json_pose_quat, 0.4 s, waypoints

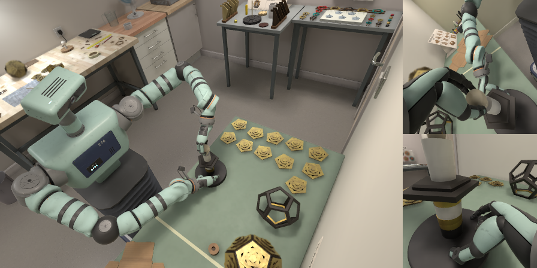R 449 256 27, -35 62 -70, 87 50 2, 46, tips 16 0 103, 13 80 104, 5 37 62. L 435 280 200, 1 0 -100, -30 95 0, 32, tips 15 -14 105, 18 -58 106, 4 -58 105. Base. Camera 869 -132 927, -50 47 -73, 79 59 -16
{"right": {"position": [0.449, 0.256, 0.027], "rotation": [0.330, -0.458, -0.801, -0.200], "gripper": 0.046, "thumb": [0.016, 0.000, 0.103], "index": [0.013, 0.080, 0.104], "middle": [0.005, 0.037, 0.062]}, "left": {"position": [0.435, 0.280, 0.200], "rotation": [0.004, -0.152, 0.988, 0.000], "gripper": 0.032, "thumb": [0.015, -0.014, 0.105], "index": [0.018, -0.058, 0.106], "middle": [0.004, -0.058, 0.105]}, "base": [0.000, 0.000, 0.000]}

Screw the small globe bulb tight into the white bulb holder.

{"right": {"position": [0.449, 0.256, 0.020], "rotation": [0.332, -0.461, -0.800, -0.193], "gripper": 0.048, "thumb": [0.010, -0.003, 0.102], "index": [0.009, 0.080, 0.103], "middle": [0.005, 0.037, 0.063]}, "left": {"position": [0.437, 0.282, 0.201], "rotation": [0.002, -0.153, 0.988, 0.000], "gripper": 0.038, "thumb": [0.016, -0.009, 0.105], "index": [0.018, -0.061, 0.106], "middle": [0.004, -0.062, 0.105]}}
